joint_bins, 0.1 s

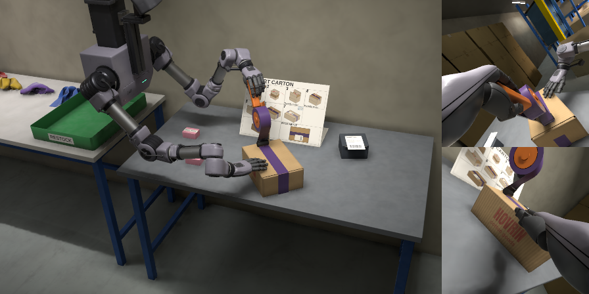R joints 37 0 67 50 -75 -62, 658 -106 834, 17 31 -94, 44 83 35, 31, tips 55 104 74, 30 144 95, 5 155 100, -20 146 96, -44 123 85. L joints 33 13 118 54 -87 -17, 585 173 1093, 35 -37 -86, -58 64 -51, 16, tips 15 -33 124, 22 -64 125, 5 -64 125, -12 -56 122, -30 -58 109. Torso joints 413. Base. Camera 1334 -1596 2043, -39 75 -54, 90 43 -7

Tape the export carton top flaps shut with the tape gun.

128 128 127 128 129 127 78 128 128 128 128 128 128 128 128 128 128 128 128 128 128 128 123 136 132 135 136 131 2 128 128 128 128 128 128 128 128 128 128 128 128 128 128 128 128 128 128 128
